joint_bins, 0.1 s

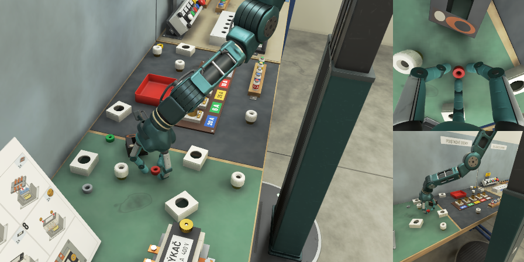R joints -60 18 52 -37 -43 -118, 334 344 15, 0 0 -100, -94 -33 0, 36, tips 0 -26 152, 23 13 152, -23 13 152. Torso joints 831. Base. Camera 117 1059 749, 13 -77 -62, -97 -22 8

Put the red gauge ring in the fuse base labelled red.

128 128 128 128 128 128 53 128 132 128 126 126 128 131 126 128 128 128 128 128
